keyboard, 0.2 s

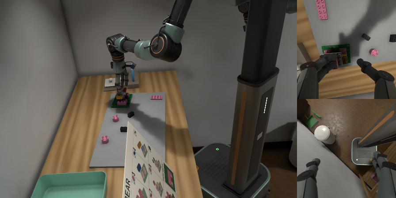R 545 635 1434, 27 94 -22, -69 3 -72, 126, tips 0 -75 146, 12 74 147, -12 74 147. L -182 707 1229, 0 100 0, -24 0 -97, 49, tips 0 34 145, 12 -32 146, -12 -32 146. Base. Camera 839, -4 54 84, 100 7 0

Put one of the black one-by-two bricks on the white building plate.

R> s1 L> d17 f22 s48 e8 middle 0 -1 0
